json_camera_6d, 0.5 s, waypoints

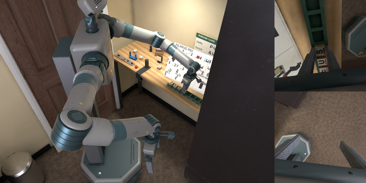R 82 322 1045, 12 72 68, -27 69 -68, 128. L 379 -11 1724, -9 61 78, -71 51 -48, 31. Base. Camera 1249, -4 -71 -70
{"right": {"position": [0.082, 0.322, 1.045], "rotation": [0.956, 0.105, -0.272, -0.268, 0.686, -0.677], "gripper": 0.128}, "left": {"position": [0.379, -0.011, 1.724], "rotation": [0.695, 0.601, -0.394, -0.714, 0.511, -0.478], "gripper": 0.031}, "base": [0.000, 0.000, 0.000]}

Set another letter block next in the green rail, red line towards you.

{"right": {"position": [0.082, 0.322, 1.045], "rotation": [0.956, 0.105, -0.272, -0.268, 0.686, -0.677], "gripper": 0.128}, "left": {"position": [0.379, -0.011, 1.725], "rotation": [0.695, 0.595, -0.404, -0.715, 0.511, -0.477], "gripper": 0.050}, "base": [0.000, 0.000, 0.000]}
